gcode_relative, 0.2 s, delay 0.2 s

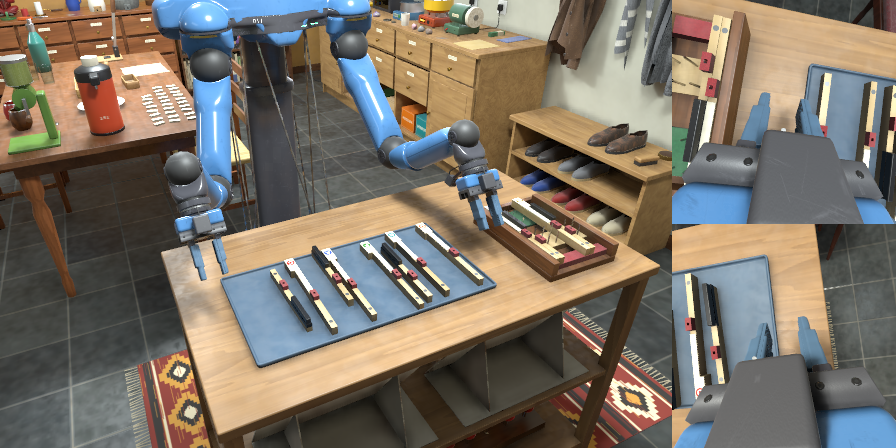R 653 -395 128, 61 1 -79, 2 -100 0, 34. L 737 258 107, 62 -1 -79, -2 -100 -1, 34. Base. Camera 1559 -524 775, -78 35 -52, 43 90 -2

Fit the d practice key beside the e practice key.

T2 G91 G1 X-8.2 Y-27.0 Z-7.6 A-0.2 B-0.1 C0.1 S34.1
